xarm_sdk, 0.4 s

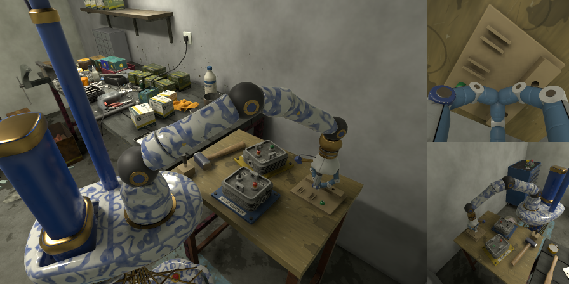R 661 -53 42, 1 0 -100, 88 48 1, 0, tips 0 -8 132, 6 4 133, -7 4 133. Base. Camera 111 -560 708, 23 79 -56, 95 -31 -5
arm.set_servo_cartesian([661.3, -52.7, 42.0, 179.4, 0.6, 118.6])
arm.set_gripper_position(0)
arm.move_thumb(0.0, -7.9, 132.3)
arm.move_index(6.5, 4.2, 132.6)
arm.move_middle(-7.0, 4.1, 133.0)
base.move(0.0, 0.0, 0.0)

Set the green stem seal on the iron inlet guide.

arm.set_servo_cartesian([645.6, -90.3, 39.9, 179.2, 0.1, 104.1])
arm.set_gripper_position(141)
arm.move_thumb(0.0, -19.8, 132.3)
arm.move_index(16.5, 10.2, 132.7)
arm.move_middle(-17.0, 11.1, 133.0)
base.move(-0.1, 0.0, 0.0)
